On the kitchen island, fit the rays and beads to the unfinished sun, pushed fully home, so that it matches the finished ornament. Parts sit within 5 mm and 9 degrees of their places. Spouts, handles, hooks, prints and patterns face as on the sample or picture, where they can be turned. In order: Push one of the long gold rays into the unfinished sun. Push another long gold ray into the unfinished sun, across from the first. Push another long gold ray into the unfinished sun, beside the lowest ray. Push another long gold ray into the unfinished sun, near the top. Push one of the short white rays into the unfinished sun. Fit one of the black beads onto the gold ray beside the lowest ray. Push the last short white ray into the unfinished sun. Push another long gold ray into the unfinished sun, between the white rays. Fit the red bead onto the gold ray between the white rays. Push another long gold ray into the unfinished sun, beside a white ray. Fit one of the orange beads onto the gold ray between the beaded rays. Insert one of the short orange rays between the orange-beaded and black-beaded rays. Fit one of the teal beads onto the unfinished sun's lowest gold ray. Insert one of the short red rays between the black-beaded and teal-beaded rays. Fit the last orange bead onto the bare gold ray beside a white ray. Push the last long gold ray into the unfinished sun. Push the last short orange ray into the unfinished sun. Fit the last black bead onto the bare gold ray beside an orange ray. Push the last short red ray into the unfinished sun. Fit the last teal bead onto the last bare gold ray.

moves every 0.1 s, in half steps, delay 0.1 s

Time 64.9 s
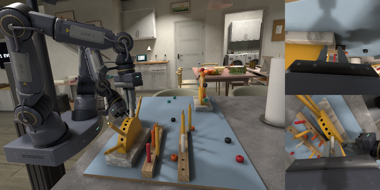C514 R489554406506599492432510573011e413475392 L493580427564568465546502589030e434476487

R500498500500500500527
hold
R500496500498500501500
hold
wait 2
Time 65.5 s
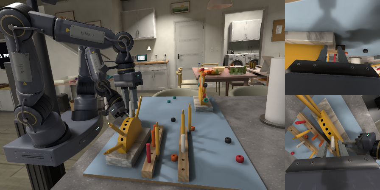C514 R489553406505599491432510573032e413475392 L493580426564568465546502589030e434476487

hold
R501500502
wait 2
R501494502
R500478504
R503464505
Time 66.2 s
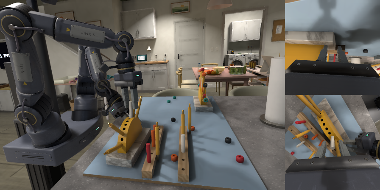C514 R489552406505599491432510573038e413475392 L493580426564568465546502589030e434476487

R511460499
R530462493503502496500
R558472486507506492500
R583486485509510487500
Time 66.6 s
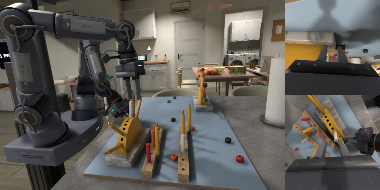C514 R492545406506599492432510573038e413475393 L493580427564568465546502589030e434476487

R600500492512512483500
R609510497514514482500 L499532507
R607518498514514482500
R608526499515514480500
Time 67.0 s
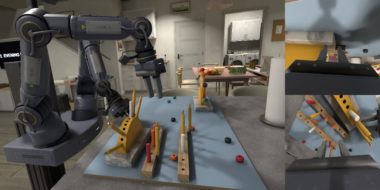C514 R515544403518598500441510580038e425480393 L493580426564568465546502589030e434476487

R606532500515514480500
R606536500515514480500
R602538500515514480500
R599542499515514480500
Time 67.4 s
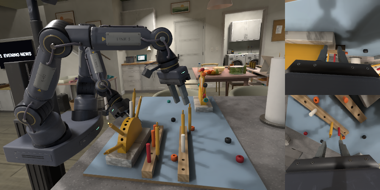C514 R538551403532594508451509587038e439489393 L493580426564568465546502589030e434476487

R597546498513514481500 L497530508
R598552496515514480500
R592554494515514480500
R584558491514514482500
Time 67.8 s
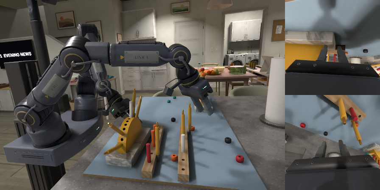C514 R558561401546588514462505592038e452501393 L493580427564568465546502589030e434476487

R580562491514514482500
R566562491512512483500
R548558493509508487500
R530548497505506491500
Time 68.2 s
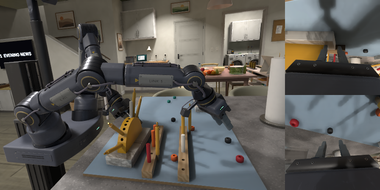C514 R574575399557581517470501596038e462518393 L493580426564568465546502589030e434476487

R514538498
R504526500
hold
hold
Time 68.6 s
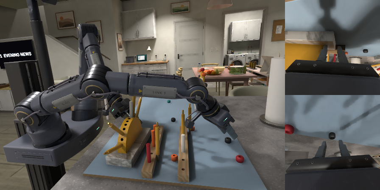C514 R577582399559579517472500596038e465524393 L493580426564568465546502589030e434476487

hold
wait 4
R496514502
R496526502
R497526499
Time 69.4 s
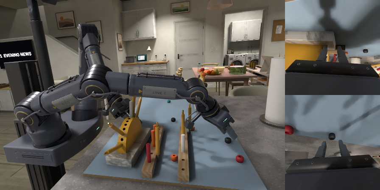C514 R577583399559579517472500596038e465524393 L493580427564568465546502589030e434476487

R497518499
R498508501
hold
hold
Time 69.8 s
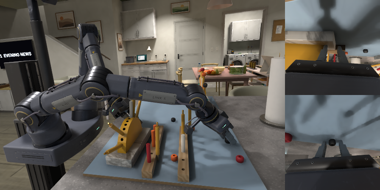C514 R577587399559579517472500596038e465526392 L493580426564568465546502589030e434476487

R500500500500500500462
hold
hold
hold
hold
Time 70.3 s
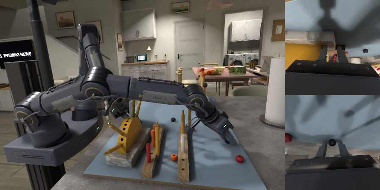C514 R577587399559579517472500596028e465526392 L493580426564568465546502589030e434476487

hold
R498490501
R498472501
R488450494
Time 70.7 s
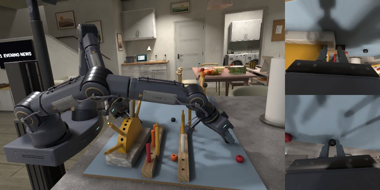C514 R577587399559579517472500596020e465525392 L493580426564568465546502589030e434476487

R473430484503500501500
R455426475507504501500 L494530507
R441432468512512503500
R428440466520518504500
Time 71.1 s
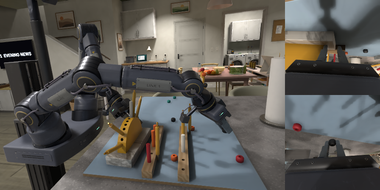C514 R571574395560578518474498596020e459515389 L493580426564568465546502589030e434476487

R418446462524522504500
R411452463526524503500
R407456462527524505500
R406460461527524505500
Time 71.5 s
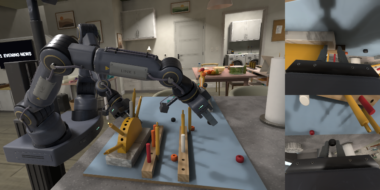C514 R554562388561576521489482598020e443499380 L493580426564568465546502589030e434476487

R403464460529524504500
R402466462529524504500
R403470464527524505500
R403472464527524505500
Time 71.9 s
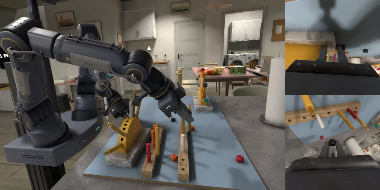C514 R534554379563573525508462592020e422488374 L493580426564568465546502589030e434476487

R403476464526524503500
R402478462526524503500
R401480463527524505500
R401482465527522505500
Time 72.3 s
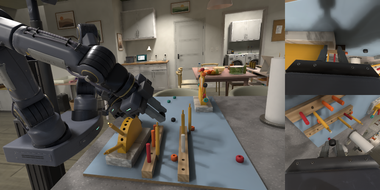C514 R515549372566570526523447582020e403481376 L493580426564568465546502589030e434476487

R400484466529524504500
R404486466526522503500
R409490468521518503500
R419494474515514504500
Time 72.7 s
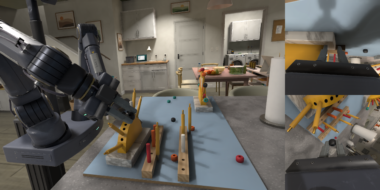C514 R491545364570566528539432562020e389475385 L493580426564568465546502589030e434476487

R434500483508508503500
R457506494
R486512507
R501514511
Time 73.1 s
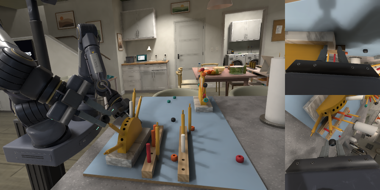C514 R477545360571565528544428554020e384472392 L493580426564568465546502589030e434476487

hold
hold
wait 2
R502500504
R504500503
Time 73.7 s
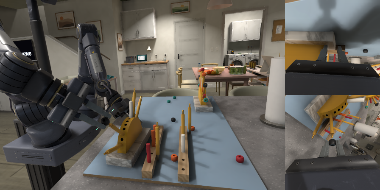C514 R476547361571565528544428554020e384472392 L493580426564568465546502589030e434476487

hold
R503500501
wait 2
R502502504
R503504505
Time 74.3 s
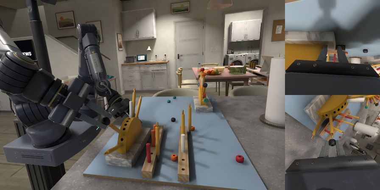C514 R476547361571565528544428554020e384472392 L493580426564568465546502589030e434476487

R503506507
R504506509
R504506509
R502506510
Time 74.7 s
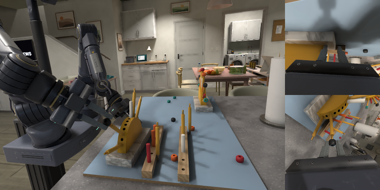C514 R477548363571565528544428554020e384472391 L493580426564568465546502589030e434476487

R502508510
R504510513
R505512515
R505512515
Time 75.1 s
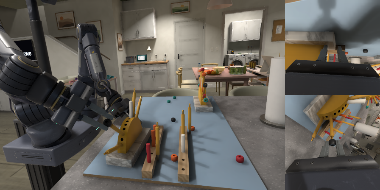C514 R477549363571565527544428554020e384472392 L493580426564568465546502589030e434476487

R505510515
R503508512
R502506510
hold
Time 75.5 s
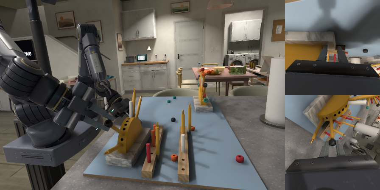C514 R477550365571565527544428554020e384472392 L493580426564568465546502589030e434476487

hold
R503506512
R504510513
R506512517
R505512520
R505512520
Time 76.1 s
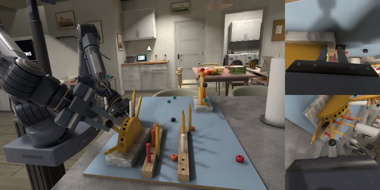C514 R477551365571565527544428554020e384472392 L493580426564568465546502589030e434476487

R506514522
R509516524
R510518526
R509520529
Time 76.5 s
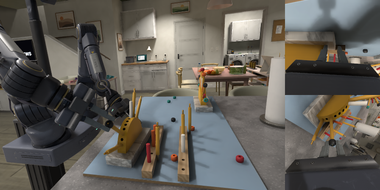C514 R477551366572564526545428554020e384472392 L493580426564568465546502589029e434476487

R510524531
R512526534504494503500
R504500503500500500500
hold
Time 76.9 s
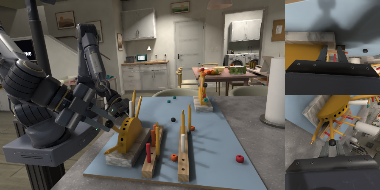C514 R477551366573564525545428553020e383472393 L493580427565568465546502589029e434476487

hold
R504502503501498502500
hold
hold
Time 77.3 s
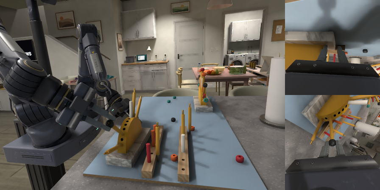C514 R478551366573564525545429554020e383472393 L493580427564568465546502589030e434476487

R503504505
hold
R502504508
hold
hold
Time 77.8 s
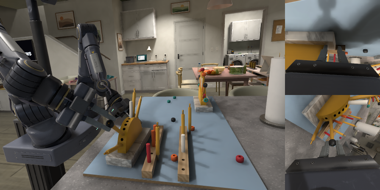C514 R478551366573564525545429554020e383472393 L493580426564568465546502589030e434476487

R503504505500498500510
R502502504500498500505
hold
R502502504501500502500
hold
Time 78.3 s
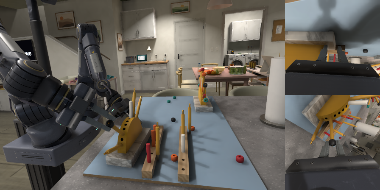C514 R478551366573564525544428554020e383472393 L493580426564568465546502589030e434476487

R500498500
R498490490
R494482483
R490476478
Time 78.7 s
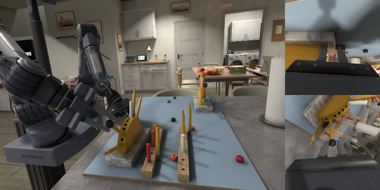C514 R478550365572564525545429554025e383472393 L493580427564568465546502589030e434476487

R492474479
R512474483496500502500
R536476487496500506500
R556482491492500515500
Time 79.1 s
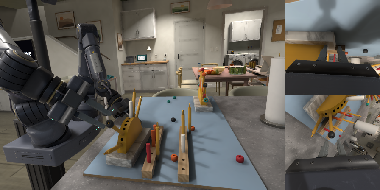C514 R477545361572565524545429554025e383472393 L493580427564568465546502589030e434476487

R570490489487500519500
R575500486483500521500
R580510486483502524500
R583524494482502526500
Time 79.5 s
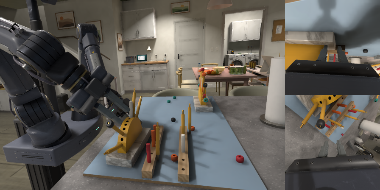C514 R490542358563576519554440560025e390475385 L493580426564568465546502589030e434476487

R582536505480502527500
R581540521481500529500
R576542535479500530500
R572540545479502530500
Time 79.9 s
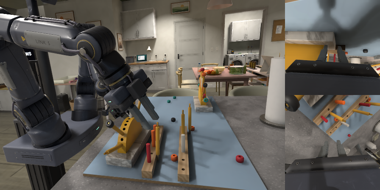C514 R508549358546589508564461566025e408481377 L493580426564568465546502589030e434476487

R569536551478502528500
R563534554480500527500
R559534554482500526500
R546534545485500520500
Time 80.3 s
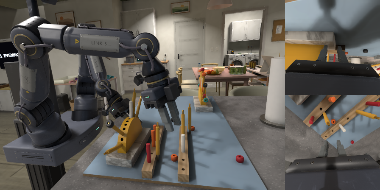C514 R523557369525597494570486570025e432489382 L493580426564568465546502589030e434476487

R534532535489500514500
R518528520
R509524509
R500514500500500500500
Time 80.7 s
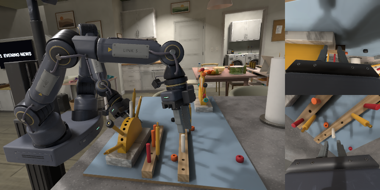C514 R531564376513598486571500570025e446497389 L493580426564568465546502589030e434476487

hold
hold
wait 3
R498498501
R496498500
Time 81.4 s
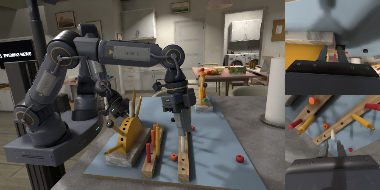C514 R532566376513598486571500570025e447497389 L493580426564568465546502589030e434476487

hold
hold
hold
R499500507
R497504512503500501500
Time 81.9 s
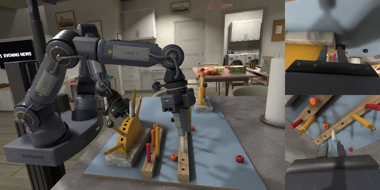C514 R531566376513598486571500570025e446497388 L493580426564568465546502589030e434476487

R495516513
R495526509
R498534505501500502500
R499534503
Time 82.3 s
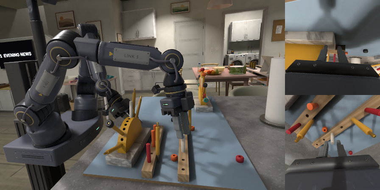C514 R530570378513598487571500570025e446497389 L493580426564568465546502589030e434476487

R500526500
R500514500
hold
R499502503
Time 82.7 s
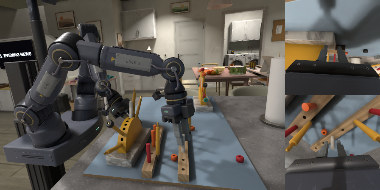C514 R531575378512599488571500570025e448499388 L493580426564568465546502589030e434476487

hold
hold
R500498500500500500475
hold
hold
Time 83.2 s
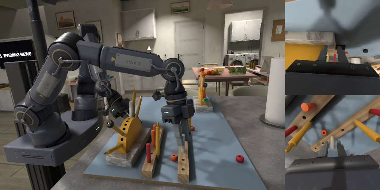C514 R531575378512599488571500570024e448499388 L493580426564568465546502589030e434476487

hold
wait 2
R499496503
R499482503
R496464502
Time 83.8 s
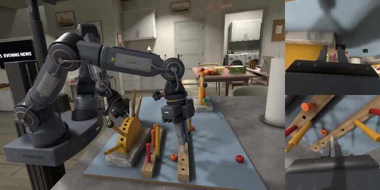C514 R531575378512599488571500570011e448499388 L493580426564568465546502589030e434476487

R488450503
R477440509504500498500
R452434516507502497500
R431434522512502497500e423446482
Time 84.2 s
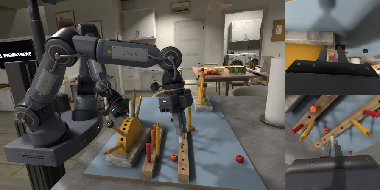C514 R528566379513599489571499570011e444495389 L493580426564568465546502589030e434476487

R416440524514502498500
R411448522514504498500
R407456524514504498500
R405462523514502498500
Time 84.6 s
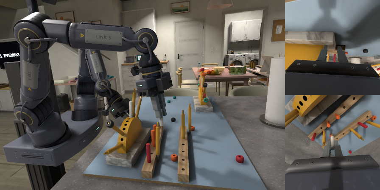C514 R512553384516599497572490568011e425483386 L493580426564568465546502589030e434476487

R407468524513502498500
R412474524510502498500
R427482524506500499500
R443490520
